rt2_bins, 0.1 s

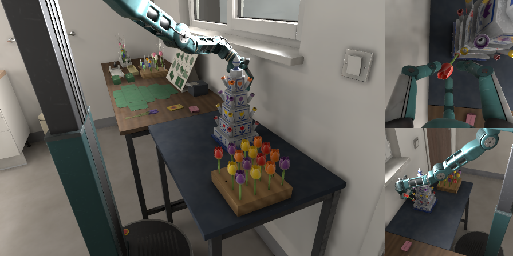R 607 191 197, 9 -35 -93, -94 29 -20, 36, tips 0 -27 152, 23 13 153, -23 13 153. Base. Camera 138 -882 608, 18 87 -46, 97 -23 -7

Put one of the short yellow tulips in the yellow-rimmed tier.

0 126 131 139 128 127 127 188 128 128 128 128 128 128 128 128 128 128 128 128
